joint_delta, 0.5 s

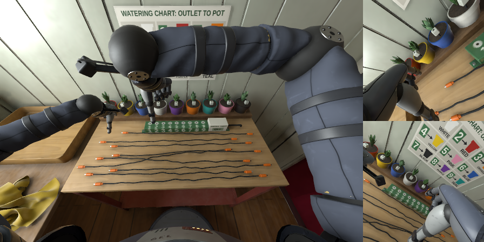R joints 111 5 -83 106 -104 100 -81, 433 85 327, 0 0 -100, 100 0 0, 72, tips 15 -12 123, 15 106 124, 6 43 74, -10 40 66, -21 39 60. L joints 68 66 -75 113 44 -77 52, 539 350 129, -4 24 -97, -100 -10 2, 72, tips 15 12 123, 15 -106 124, 6 -43 74, -10 -40 66, -21 -39 60. Torso joints 682. Base. Head 0 48. Camera 129 0 592, 67 0 -74, 0 -100 0

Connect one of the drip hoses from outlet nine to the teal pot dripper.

R500500501499501500500499t500500500i500500500m500500501r500500500l500500500 L494421414453377507523499t500500500i500500500m500500501r500500500l500500500 B500500500
